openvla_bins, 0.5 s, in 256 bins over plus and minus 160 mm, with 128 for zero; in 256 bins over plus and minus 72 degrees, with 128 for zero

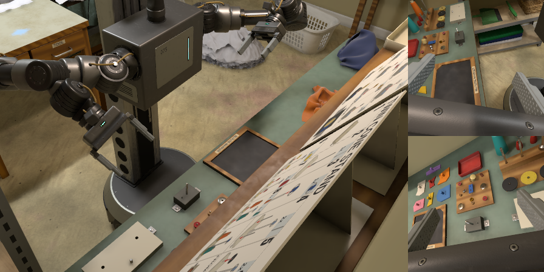R -176 46 974, 73 67 15, -59 72 -36, 110. L 164 -283 1301, -60 78 -17, -56 -26 78, 110. Base. Camera 980, 4 -73 -68

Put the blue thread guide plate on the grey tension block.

186 167 151 161 131 115 255 128 128 128 128 128 128 255 128 128 128
